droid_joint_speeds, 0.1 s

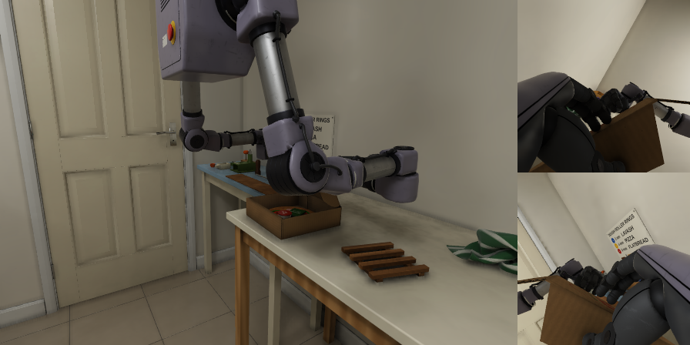R joints -1 17 95 107 -88 -19, 344 -103 195, -55 80 -23, 74 59 31, 44, tips 15 17 125, 23 77 126, 5 77 125, -13 77 122, -34 77 109. L joints -1 18 95 108 -89 -21, 337 113 192, -56 -79 -25, -72 62 -32, 45, tips 15 -17 124, 23 -77 125, 5 -77 125, -13 -77 122, -34 -77 110. Torso joints 571. Base. Camera -250 -736 370, 48 85 -22, 87 -49 2

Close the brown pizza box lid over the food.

[-0.14, -0.11, 0.13, -0.14, 0.00, -0.39, 0.54, 0.000, 0.000, 0.000, 0.000, 0.000, 0.000, 0.000, 0.000, 0.000, 0.000, 0.000, 0.000, 0.000, 0.000, 0.000, -0.08, -0.03, 0.04, -0.02, 0.01, -0.35, 0.54, 0.000, 0.000, 0.000, 0.000, 0.000, 0.000, 0.000, 0.000, 0.000, 0.000, 0.000, 0.000, 0.000, 0.000, 0.000, 0.000, 0.000, 0.000, 0.00]
